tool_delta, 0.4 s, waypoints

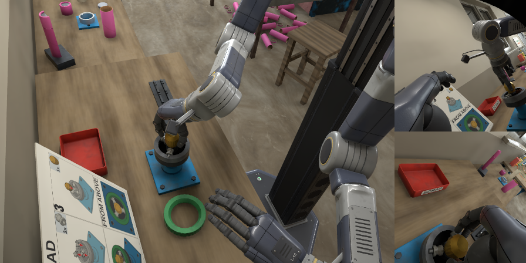R -25 621 524, 0 100 0, -75 0 67, 42, tips 15 18 124, 24 75 125, 6 75 125, -10 41 66, -21 39 59. L 109 555 266, -53 65 54, 58 74 -33, 96, tips 15 26 114, 21 -121 115, 4 -121 116, -13 -121 112, -29 -118 92. Base. Camera 761, 5 75 66, 100 -6 0

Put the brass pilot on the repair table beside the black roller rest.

R500499501500499552499t500500500i500499500m500500500r500500500l500500500 L500500500t500501499i500500500m500500500r500500500l500500500 B500500500
